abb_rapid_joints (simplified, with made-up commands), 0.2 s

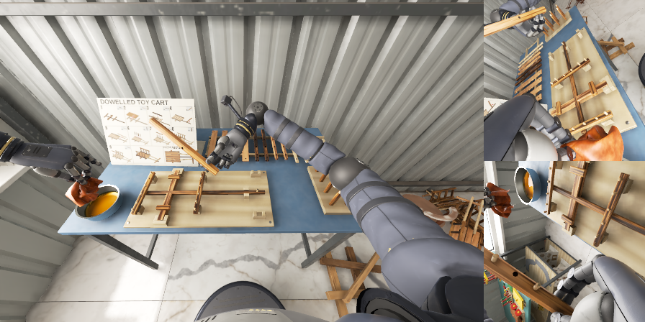R joints 65 20 -59 77 127 -90 76, 436 49 257, -84 52 15, 12 46 -88, 12, tips 15 33 124, 23 60 125, 7 59 125, -10 43 56, -22 41 51. L joints 70 81 -62 88 122 -83 -78, 466 425 199, 11 0 -99, -11 99 -2, 0, tips 14 -39 125, 20 -51 126, 4 -49 126, -12 -46 122, -28 -88 110. Torso joints 668. Base. Camera 130 -9 579, 68 -8 -73, -11 -99 0
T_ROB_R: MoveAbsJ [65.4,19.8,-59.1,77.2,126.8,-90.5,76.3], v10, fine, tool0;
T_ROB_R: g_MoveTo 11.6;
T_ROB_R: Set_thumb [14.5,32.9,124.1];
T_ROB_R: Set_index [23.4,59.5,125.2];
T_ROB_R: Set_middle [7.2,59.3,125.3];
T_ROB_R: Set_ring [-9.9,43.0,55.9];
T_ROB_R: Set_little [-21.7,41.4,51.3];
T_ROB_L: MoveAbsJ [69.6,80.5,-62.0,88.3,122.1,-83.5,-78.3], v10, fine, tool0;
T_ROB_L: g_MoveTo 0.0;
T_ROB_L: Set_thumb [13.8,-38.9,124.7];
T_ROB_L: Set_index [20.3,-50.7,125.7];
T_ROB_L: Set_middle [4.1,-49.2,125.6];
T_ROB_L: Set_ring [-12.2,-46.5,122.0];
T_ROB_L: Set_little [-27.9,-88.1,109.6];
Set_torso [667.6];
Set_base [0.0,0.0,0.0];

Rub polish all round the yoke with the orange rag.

T_ROB_R: g_MoveTo 0.1;
T_ROB_R: Set_thumb [14.2,53.0,117.1];
T_ROB_R: Set_index [21.9,50.1,121.9];
T_ROB_R: Set_middle [5.5,48.7,120.5];
T_ROB_R: Set_ring [-10.2,42.5,56.0];
T_ROB_R: Set_little [-21.0,40.5,52.1];
T_ROB_L: MoveAbsJ [75.9,80.8,-64.2,94.6,124.4,-84.7,-78.6], v300, fine, tool0;
T_ROB_L: Set_thumb [18.3,-69.3,110.9];
T_ROB_L: Set_index [19.2,-32.6,117.7];
T_ROB_L: Set_middle [5.0,-41.0,120.8];
T_ROB_L: Set_ring [-12.2,-46.6,122.0];
T_ROB_L: Set_little [-27.8,-89.0,109.6];
